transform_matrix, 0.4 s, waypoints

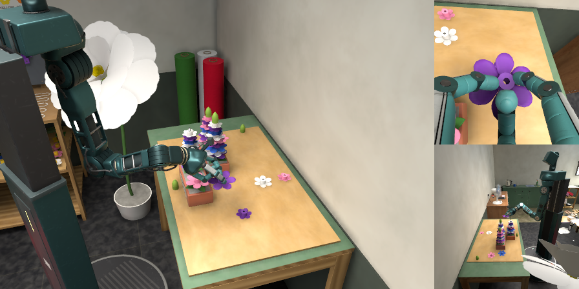R 345 -365 941, 47 -57 -68, -86 -47 -20, 24, tips 0 -21 142, 16 9 157, 19 -11 99. Base. Camera -376 -1027 1731, 61 57 -55, 68 -74 -1
matrix: 0.203 -0.861 0.466 0.345 -0.675 -0.468 -0.570 -0.365 0.709 -0.199 -0.676 0.941; gripper: 0.024; thumb: 0.000 -0.021 0.142; index: 0.016 0.009 0.157; middle: 0.019 -0.011 0.099
base: 0.000 0.000 0.000

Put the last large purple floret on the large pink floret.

matrix: 0.400 -0.672 0.624 0.357 -0.570 -0.715 -0.405 -0.263 0.718 -0.194 -0.669 1.015; gripper: 0.009; thumb: 0.000 -0.018 0.141; index: 0.012 0.008 0.155; middle: 0.019 -0.010 0.099
